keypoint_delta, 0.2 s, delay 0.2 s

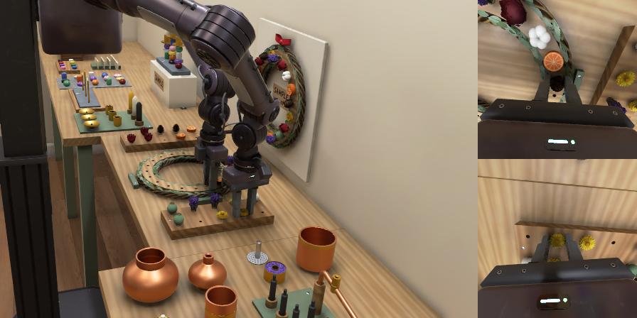R 55 623 1114, 0 100 0, -84 0 -53, 30. L -36 626 1266, 0 100 0, 45 0 -89, 26. Base. Camera 664, 3 40 92, 100 -7 0

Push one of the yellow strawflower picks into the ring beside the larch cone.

R500500500475500484526500516 L500500500505501490494501511 B500500500
